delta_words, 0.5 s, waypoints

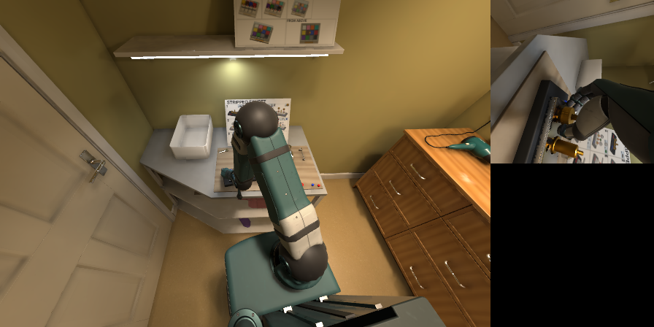R -70 752 525, 23 76 61, -93 -1 37, 40, tips 15 19 125, 24 74 126, 6 74 125. Base. Head -12 52. Camera 821, 0 78 62, 100 0 0

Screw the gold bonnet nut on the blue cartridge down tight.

R down 1 near 2 tipaway 4 ccw 3 tipright 2 close 7t500507500i500495500m500496501 B500500500
